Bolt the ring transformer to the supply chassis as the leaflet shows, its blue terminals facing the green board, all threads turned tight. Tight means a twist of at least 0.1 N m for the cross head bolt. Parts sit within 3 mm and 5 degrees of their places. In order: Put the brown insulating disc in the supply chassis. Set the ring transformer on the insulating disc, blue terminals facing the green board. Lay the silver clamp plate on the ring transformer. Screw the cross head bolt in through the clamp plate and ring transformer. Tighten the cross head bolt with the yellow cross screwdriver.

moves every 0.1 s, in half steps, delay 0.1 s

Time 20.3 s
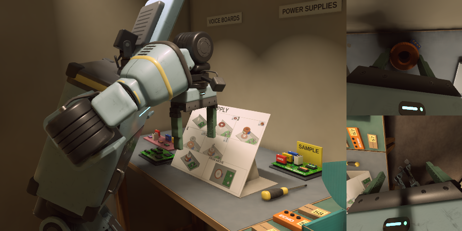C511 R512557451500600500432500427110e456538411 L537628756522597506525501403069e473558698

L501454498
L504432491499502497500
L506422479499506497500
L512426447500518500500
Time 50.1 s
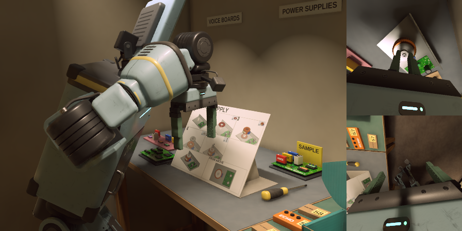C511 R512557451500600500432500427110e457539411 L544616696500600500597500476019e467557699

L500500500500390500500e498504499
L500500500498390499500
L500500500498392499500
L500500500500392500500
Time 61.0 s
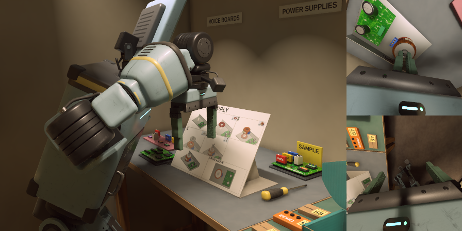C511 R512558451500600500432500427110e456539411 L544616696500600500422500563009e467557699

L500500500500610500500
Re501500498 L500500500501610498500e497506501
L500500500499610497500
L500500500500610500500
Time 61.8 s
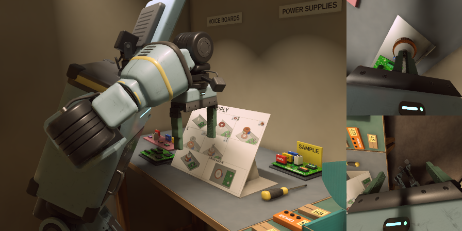C511 R512557451500600500432500427110e456539411 L544616696500600501567500574009e467557699

L500500500500610500500e500504500
L500500500501608498500
L500500500499610497500
L500500500500610500500
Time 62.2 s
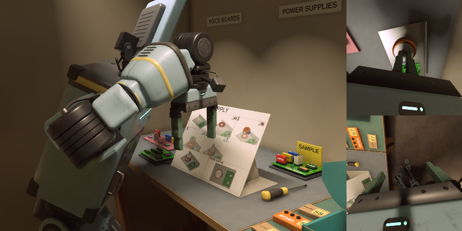C511 R512558451500600500432500427110e457539411 L544616696500600501600500503009e467557699

L500500500500608500500
L500500500500608500500
Re501500498 L500500500501610498500e498506499
Re496492500 L500500500501610498500
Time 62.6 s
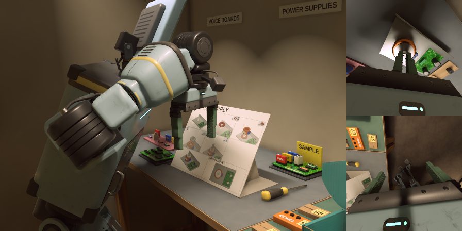C511 R512557451500600500432500427110e457539411 L544616696500600500571501430009e468557699

L500500500500602500500
L500500500500564500500
L500500500500524500500
hold
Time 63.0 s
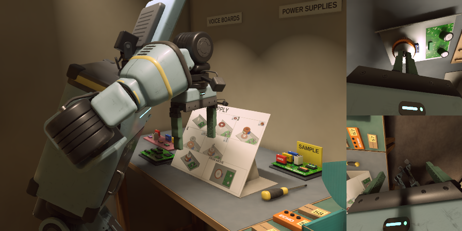C511 R512557451500600500432500427110e456538411 L544616696500600500511500401009e468558699

hold
L500500500500500500510
hold
hold
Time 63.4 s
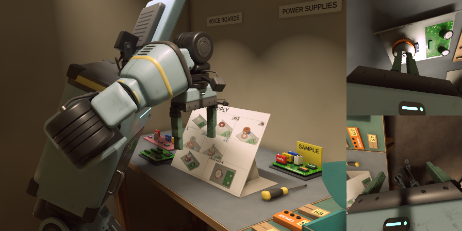C511 R512557451500600500432500427110e456538411 L544616696500600500509500400019e468557699

hold
L500500500500492500500
L500500500500456500500
L500500500500416500500
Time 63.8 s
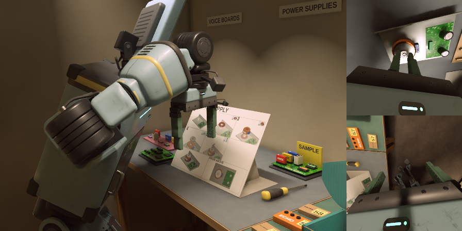C511 R512557451500600500432500427110e456538411 L544616696499600500515501401019e468557699

L500500500498394499500
L500500500498392499500
L500500500500390500500
L500500500499390502500e500504500
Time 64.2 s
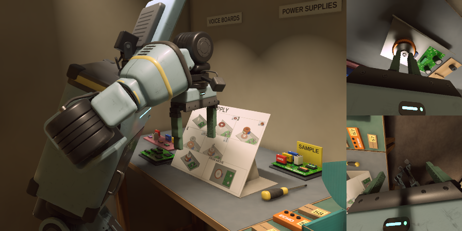C511 R512557451500600500432500427110e456538411 L544616696500600500580500440019e467557699

L500500500500392500500
L500500500500392500500
L500500500500390500500
L500500500500390500500
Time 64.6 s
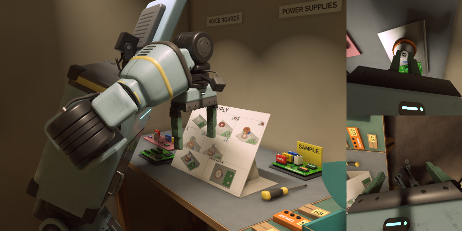C511 R512557451500600500432500427110e456539411 L544616696500600501599500516019e467557699

L500500500498392499500
Re501500498 L500500500498392499500e500506500
L500500500499390502500
L503500499499390502500
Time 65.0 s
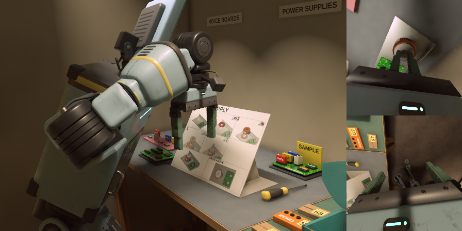C511 R512557451500600500432500427110e457539411 L544616696500600500556500583019e467557699

L500502500499390502500
L500500500500390500500
L500500500500390500500
L500500500500392500500e498504499
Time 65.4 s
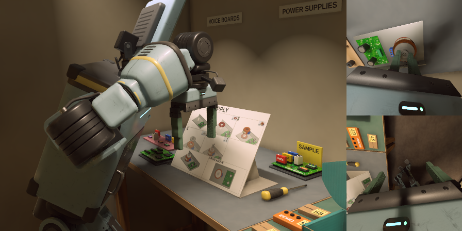C511 R512557451500600500432500427110e456539411 L544616696500600500478500598019e468557699

Re497494501 L500500500500392500500
L500500500500392500500e498502499
L500500500500390500500
L498502499499390502500
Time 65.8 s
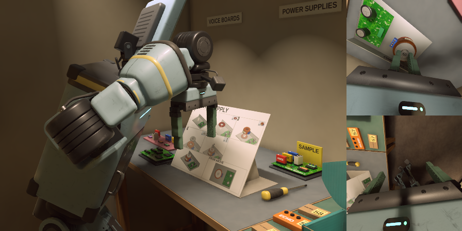C511 R512557451500600500432500427110e456538411 L544616696500600501414500551019e467557699

L500500500498392499500
L500500500500392500500
Re501500498 L500500500499392502500e500506500
L500500500499398502500
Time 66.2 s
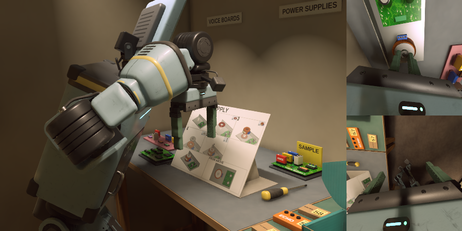C511 R512557451500600500432500427110e456538411 L544616696500600501404500474019e467557699

L502500501500434500500
L500502500500476500500
hold
L500500500500500500480
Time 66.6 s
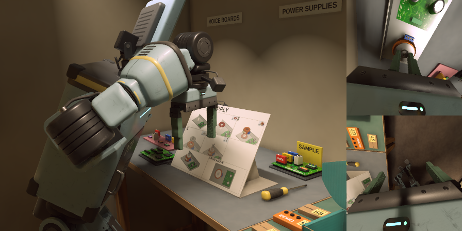C511 R512557451500600500432500427110e456538411 L544616696500600500421500438019e467558699

hold
hold
hold
L500500500500508500500
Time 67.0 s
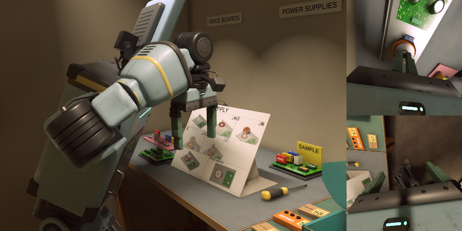C511 R512557451500600500432500427110e456538411 L544616696500600500421500438009e467558699

L500500500500546500500
L500500500500586500500
L500500500500604500500
L500500500500608500500
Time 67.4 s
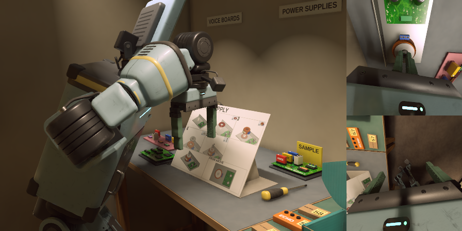C511 R512557451500600500432500427110e456538411 L544616696500600500403500476009e467557699

L500500500501610498500
L500500500501610498500e498504499
L500500500500610500500
L500500500500610500500
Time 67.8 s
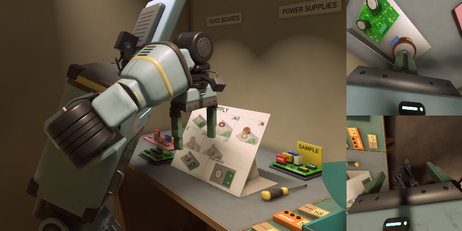C511 R512558451500600500432500427110e456539411 L544616696500600500416500555009e467557699

L500500500501608498500
L500500500501610498500
L500500500500610500500
Re501500498 L500500500500610500500e500506500
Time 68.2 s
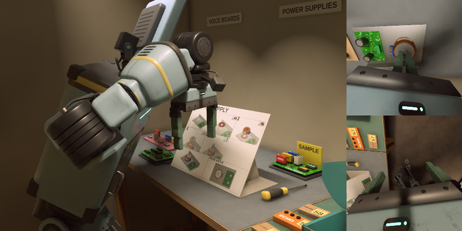C511 R512557451500600500432500427110e457539411 L544616696500600501482499598009e467557699

L500500500501610498500
L500500500499610497500
L500500500500608500500
L500500500500610500500
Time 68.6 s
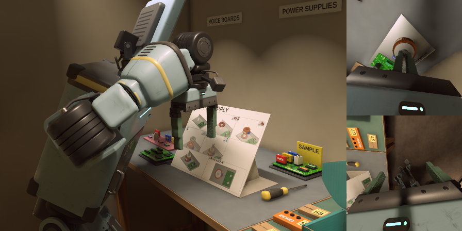C511 R512557451500600500432500427110e457539411 L544616696500600500559500581009e467557699

L500500500500610500500
L500500500501608498500
L500500500501608498500e498504499
Re496494500 L500500500500610500500
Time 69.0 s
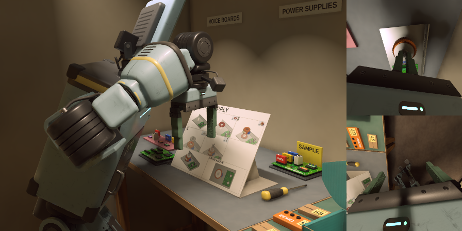C511 R512557451500600500432500427110e457539411 L544616696500600500599500513009e467557699

L500500500500610500500e500504500
L500498500500610500500
L500498500500612500500
L500500500500610500500
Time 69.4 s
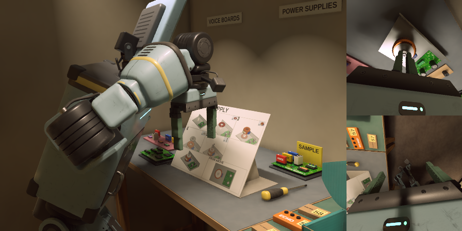C511 R512557451500600500432500427110e456539411 L544616696500600500578500437010e467557699

L500500500501608498500
L500500500501602498500
L500500500502566501500
L500500500502524501500
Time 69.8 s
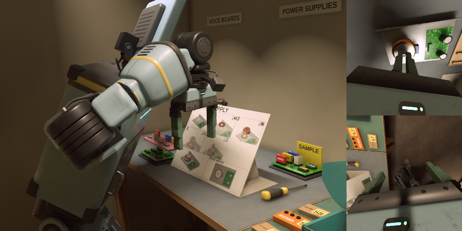C511 R512557451500600500432500427110e456539411 L544616696500600500514500401010e467557699

hold
hold
L500500500500500500512
hold
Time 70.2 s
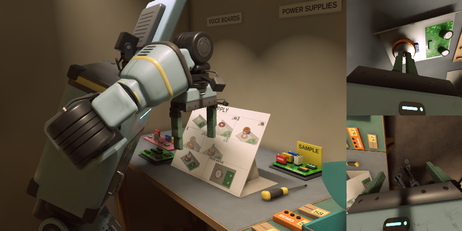C511 R512557451500600500432500427110e456539411 L544616696500600501509501400010e467557699

hold
hold
L500498500
L500490500
L500480500
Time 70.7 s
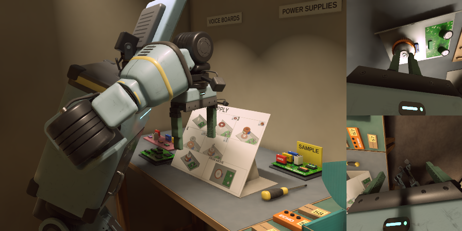C511 R512557451500600500432500427110e456539411 L544615696500600501509501400021e468557699

L500472500
L498470499
L500480500
hold
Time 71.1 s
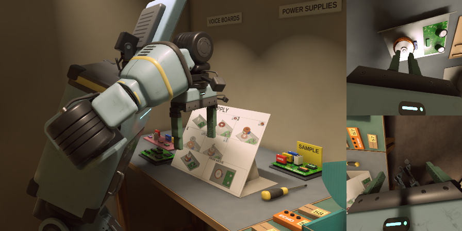C511 R512557451500600500432500427110e456539411 L544610696500600501509501400021e467556699

hold
L500500500
R500498500 L500498500
R498488499e496486500 L500488500e498484499
R497472501501500498500e493470502 L500472500499500497500e496460499
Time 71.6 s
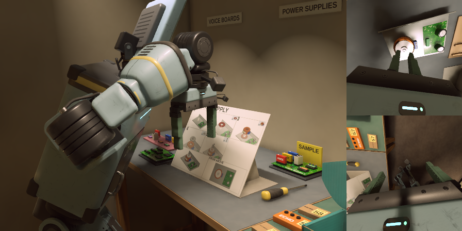C511 R512557451500600500432500427110e457539411 L544609696500600501509501400021e467556699

R497456501499500497500e492456503 L501458498e496440500
R498446499499500497500e496450505 L500448500e498434499
R498438499e498448506 L500440500498500499500e498438499
R497440501e498450506 L500440500499500497500e496444500
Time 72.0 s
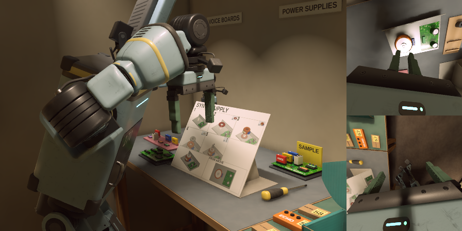C511 R511546451502600500432501427110e455530412 L544598696501600500509500400021e467545699

R499456502e496458505 L500456500e497454501
R500466500500500500500e496464505 L500466500e500462500
R501464498e493462506 L500462500e500464500
R503468499e493460508 L497468501501500503500e503468499
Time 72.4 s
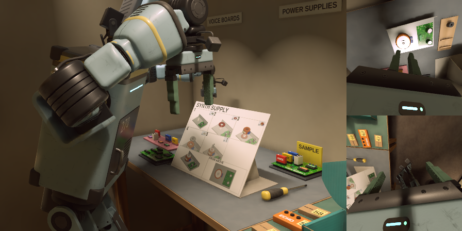C511 R511536451502600500432502427110e455520413 L544588696503600500509499400021e466535699

R504484500501500503500e490464509 L497484501500500504500e505480498
R506500500500500504500 L500502500500500504500
R504508500
hold
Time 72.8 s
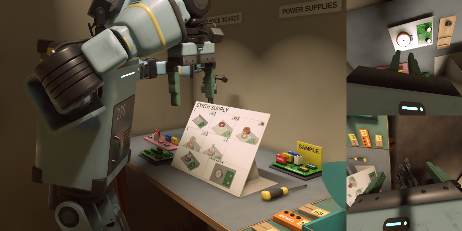C511 R512534451500600500432500427110e453513415 L544586696500600500509500400021e467530699

R498492499 L500492500
hold
hold
B501497500
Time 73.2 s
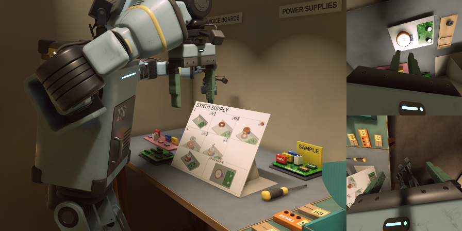C511 R512533451500600500432500427110e453514415 L544586696500600500509500400021e467531699

L500498500 B503490500
B505483500
B507476500
B509471499
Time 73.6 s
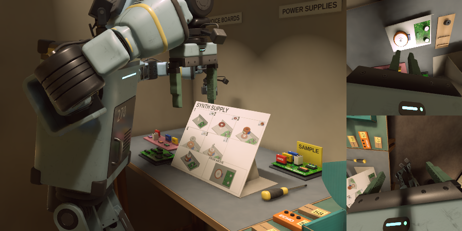C511 R512533446500600500432500427110e454514411 L545586691500600500509500400021e468531695

R501500498 B510468499
B510467500
B510467500
B509470500
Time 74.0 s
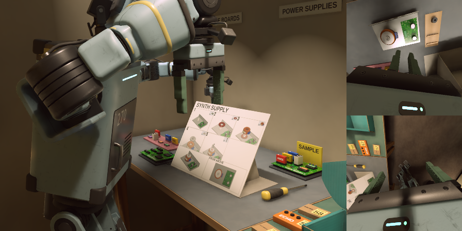C511 R515533431500600500432500427110e456514397 L547586676500600500509500400021e470531681

B508474500
B506480500
B504486500
B502494500
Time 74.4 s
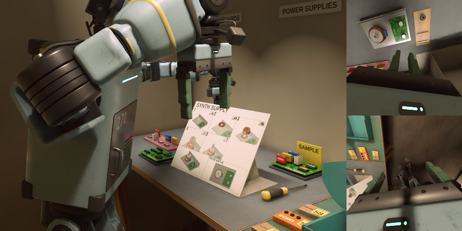C511 R516534420500600501432500427110e458514385 L549585665500600500509500400021e472531669

hold
hold
hold
hold
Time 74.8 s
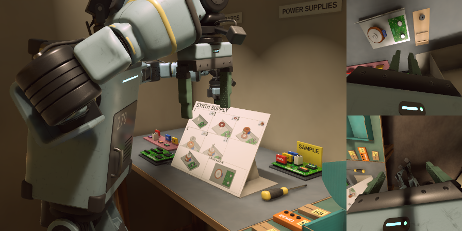C511 R516533420500600500432500427110e458514384 L549586665500600500509500400021e472531668

hold
L505486481499494508500
L512470459498484516500
L523458430494470526500
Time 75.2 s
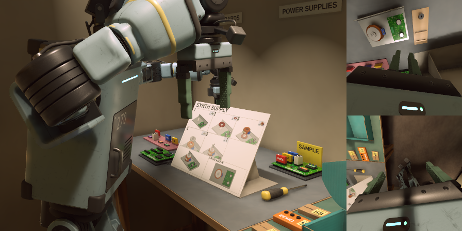C511 R516533420500600500432500427110e458514384 L549584662496600499512500401021e474532667

L530452409491458533500
L530458409491458533500e593522455
L525464420492464527500e570490463
L523466425489466522500e555468470
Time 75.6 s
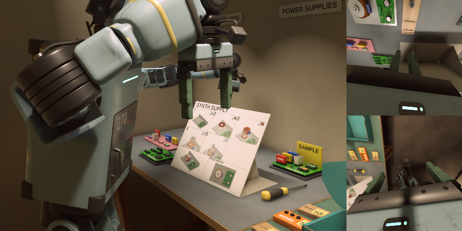C511 R517534420500600500432500427110e458514384 L555575644476597490540500408021e492538660

L526460411487460523500e557462464
L534456393481452527500e560470457
L541452379476448527500e556474456
L544452378475448525500e547482458
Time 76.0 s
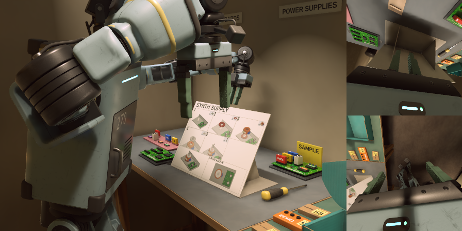C511 R516533420500600500432500427110e458513384 L562566623466589469567500426021e504531652

L544452378476450518500
L544452378474448516534
L546458378475448514500
L548458379474450511500
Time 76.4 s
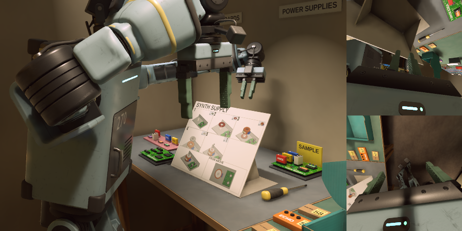C511 R516533420500600500432500427110e458513384 L572556597471576442590500456030e513529644

L549458377476452508500
L550460380477452504500e511500489
L550462380480452501500
L550466380483452500500
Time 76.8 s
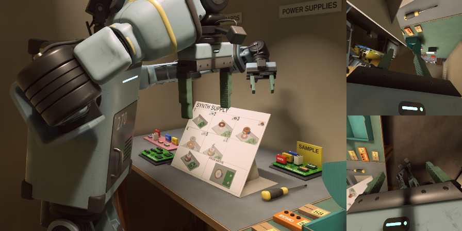C511 R516533420500600500432500427110e458514384 L582547571492564423599501490055e517530640

L548466379484452498500
L549470382488454497500
L546476383493456497500
L544482382497456497500
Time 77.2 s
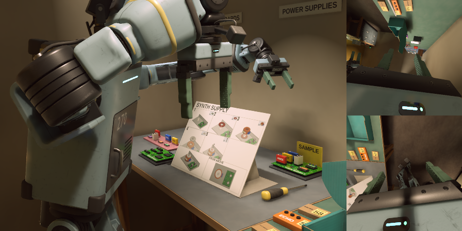C511 R516533420500600500432500427110e458514384 L593540545519556420597501524055e521528634

L543488381503454499500
L538496382508454501500e533434410
L532514386516454508500
L524534389524452516500
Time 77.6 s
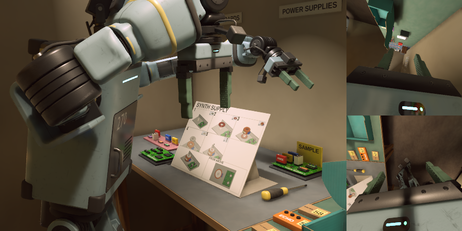C511 R516533420500600500432500427110e458514384 L601539520543559432584501554055e528519619

L511564412530450523500
L498584439532448528500
L484602474528446533500
L474614500520444531500
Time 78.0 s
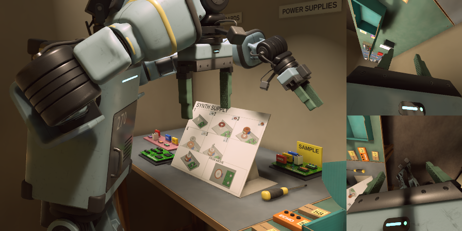C511 R516533420500600500432500427110e458513384 L603553503549580464558501581055e533509589

L468622522514440525500
L467622534508436518500
L469616541503434508500e503526482
L469612546501432498500
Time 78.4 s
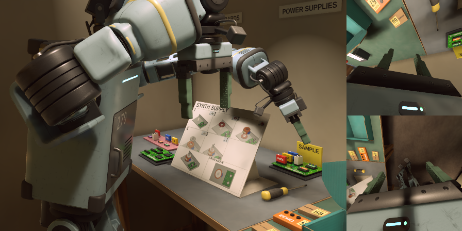C511 R516533420500600500432500427110e458513384 L596579508544589493516500599055e534515577

L473604545502432490500
L476598544501434486500
L481590542505438481500
L485584539509442478500
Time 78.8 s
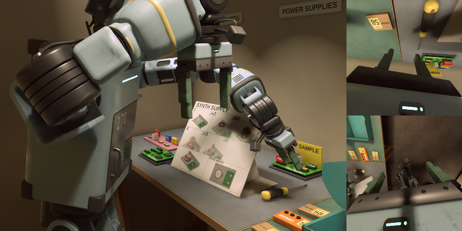C511 R516533420500600500432500427110e458513384 L591601518549585517467500595055e534522573

L489566528510462480500
L493548517508484486500
L499526508
L499512504501500498500
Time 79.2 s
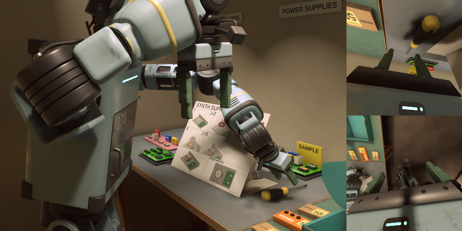C511 R516533420500600500432500427110e458513384 L589614523554577534447500585055e533532565

hold
hold
L492508516500502500500
L483518532e509508538
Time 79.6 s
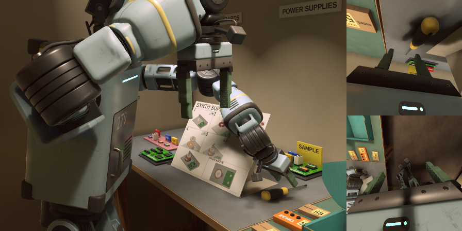C511 R516533420500600500432500427110e458513384 L588615523554577534447500585055e533533565

L484532530500502500500e506522533
L491544518500502500500
L495548507
L499540502
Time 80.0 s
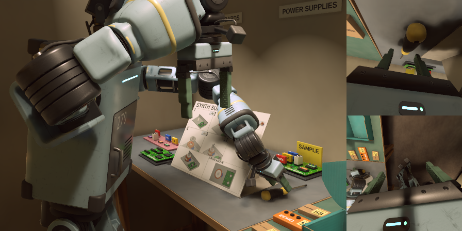C511 R516533420500600500432500427110e458513384 L586622529555577533448500586055e534536570

L498524499
L500510500
hold
hold
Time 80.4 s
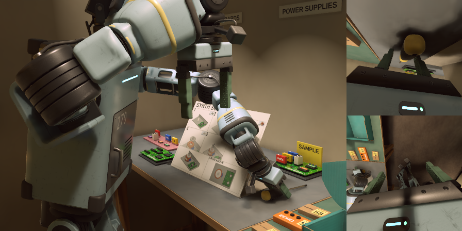C511 R516533420500600500432500427110e458513384 L586627529555577533448500586055e533540569

L500500500500502500460
L500500500500502500460
L500498500500500500460
L500498500500500500466
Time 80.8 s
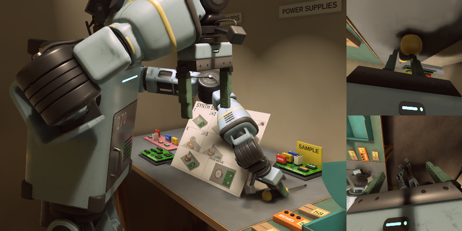C511 R516533420500600500432500427110e458513384 L585627529555577533449500586031e533540570

hold
L500500500
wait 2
L506480490
L512456481
